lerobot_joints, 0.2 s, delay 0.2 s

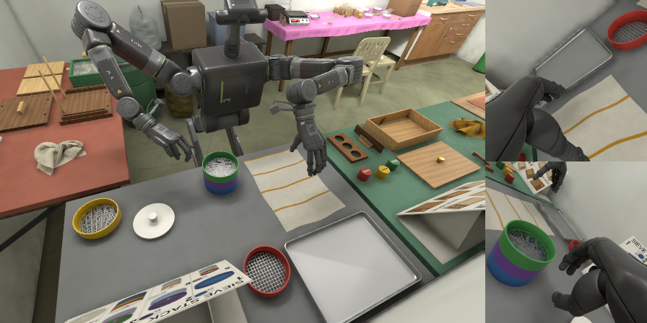R joints 30 135 -46 139 39 21 56, 344 -308 146, 31 22 -93, 72 59 38, 34, tips 15 22 125, 24 71 125, 7 71 125, -10 40 66, -21 39 60. L joints 117 27 -93 102 71 -83 77, 540 52 178, 0 0 -100, -100 0 0, 96, tips 15 12 123, 21 -106 124, 4 -106 125, -13 -107 122, -28 -104 102. Torso joints 193. Base. Camera 952 -387 736, -62 32 -72, 41 91 5
{"right_j1.pos": 29.7, "right_j2.pos": 135.3, "right_j3.pos": -46.0, "right_j4.pos": 138.8, "right_j5.pos": 39.3, "right_j6.pos": 21.4, "right_j7.pos": 56.1, "right_grip.pos": 35, "right_thumb_x.pos": 14.9, "right_thumb_y.pos": 22.4, "right_thumb_z.pos": 124.6, "right_index_x.pos": 23.5, "right_index_y.pos": 70.9, "right_index_z.pos": 125.4, "right_middle_x.pos": 6.5, "right_middle_y.pos": 71.5, "right_middle_z.pos": 125.4, "right_ring_x.pos": -9.6, "right_ring_y.pos": 40.3, "right_ring_z.pos": 65.7, "right_little_x.pos": -21.4, "right_little_y.pos": 38.9, "right_little_z.pos": 59.6, "left_j1.pos": 116.5, "left_j2.pos": 27.1, "left_j3.pos": -92.6, "left_j4.pos": 102.3, "left_j5.pos": 71.1, "left_j6.pos": -82.9, "left_j7.pos": 76.7, "left_grip.pos": 100, "left_thumb_x.pos": 15.1, "left_thumb_y.pos": 12.0, "left_thumb_z.pos": 123.1, "left_index_x.pos": 21.1, "left_index_y.pos": -105.7, "left_index_z.pos": 124.2, "left_middle_x.pos": 4.0, "left_middle_y.pos": -106.2, "left_middle_z.pos": 125.3, "left_ring_x.pos": -12.5, "left_ring_y.pos": -106.9, "left_ring_z.pos": 121.6, "left_little_x.pos": -28.1, "left_little_y.pos": -104.4, "left_little_z.pos": 102.2, "t1.pos": 192.7, "forward.pos": 0.0, "left.pos": 0.0, "turn_left.pos": 0.0}

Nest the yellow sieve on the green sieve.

{"right_j1.pos": 40.2, "right_j2.pos": 134.4, "right_j3.pos": -60.0, "right_j4.pos": 137.3, "right_j5.pos": 44.2, "right_j6.pos": 11.9, "right_j7.pos": 53.2, "right_grip.pos": 35, "right_thumb_x.pos": 15.0, "right_thumb_y.pos": 22.5, "right_thumb_z.pos": 124.6, "right_index_x.pos": 23.5, "right_index_y.pos": 70.4, "right_index_z.pos": 125.4, "right_middle_x.pos": 6.5, "right_middle_y.pos": 71.4, "right_middle_z.pos": 125.2, "right_ring_x.pos": -9.7, "right_ring_y.pos": 40.3, "right_ring_z.pos": 65.0, "right_little_x.pos": -21.2, "right_little_y.pos": 38.8, "right_little_z.pos": 59.7, "left_j1.pos": 116.6, "left_j2.pos": 27.1, "left_j3.pos": -92.6, "left_j4.pos": 102.3, "left_j5.pos": 71.1, "left_j6.pos": -82.9, "left_j7.pos": 76.7, "left_grip.pos": 100, "left_thumb_x.pos": 15.1, "left_thumb_y.pos": 12.0, "left_thumb_z.pos": 123.1, "left_index_x.pos": 21.1, "left_index_y.pos": -105.7, "left_index_z.pos": 124.2, "left_middle_x.pos": 4.0, "left_middle_y.pos": -106.2, "left_middle_z.pos": 125.3, "left_ring_x.pos": -12.5, "left_ring_y.pos": -106.9, "left_ring_z.pos": 121.6, "left_little_x.pos": -28.1, "left_little_y.pos": -104.4, "left_little_z.pos": 102.2, "t1.pos": 192.7, "forward.pos": 0.0, "left.pos": 0.1, "turn_left.pos": 0.0}
